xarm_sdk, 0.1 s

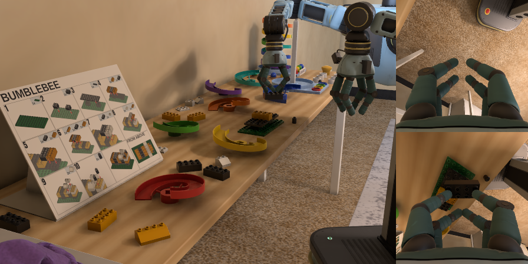R 386 -120 127, -1 16 -99, -100 2 1, 35, tips 19 -25 131, 19 26 131, -19 7 126, -19 -6 126. L 308 391 190, -1 0 -100, -97 -26 1, 13, tips 18 15 131, 19 -14 131, -19 -14 131, -19 14 131. Base. Camera 774 1525 492, -7 -95 -30, -100 7 0
right.set_servo_cartesian([386.2, -119.6, 126.6, 179.4, 9.0, -91.5])
right.set_gripper_position(263)
right.move_thumb(18.6, -25.1, 130.5)
right.move_index(18.6, 25.6, 131.1)
right.move_middle(-18.6, 6.9, 125.6)
right.move_ring(-18.6, -6.4, 125.6)
left.set_servo_cartesian([308.2, 390.9, 190.2, 179.5, 0.4, -75.0])
left.set_gripper_position(97)
left.move_thumb(18.3, 14.9, 131.3)
left.move_index(18.6, -14.1, 131.1)
left.move_middle(-18.6, -14.0, 131.3)
left.move_ring(-18.6, 14.4, 131.4)
base.move(0.0, 0.0, 0.0)

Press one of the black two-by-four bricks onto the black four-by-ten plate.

right.set_servo_cartesian([430.3, -72.9, 136.1, 179.9, 9.0, -111.9])
right.set_gripper_position(153)
right.move_thumb(18.6, -11.2, 126.6)
right.move_index(18.6, 3.6, 123.1)
right.move_middle(-18.6, 2.3, 123.7)
right.move_ring(-18.6, -1.8, 123.7)
left.set_servo_cartesian([308.1, 390.9, 190.2, 179.4, 0.3, -75.0])
left.set_gripper_position(100)
left.move_thumb(18.3, 14.8, 131.6)
left.move_index(18.6, -13.8, 130.4)
left.move_middle(-18.6, -13.7, 130.8)
left.move_ring(-18.6, 14.8, 131.6)
base.move(-0.1, -0.1, 0.0)
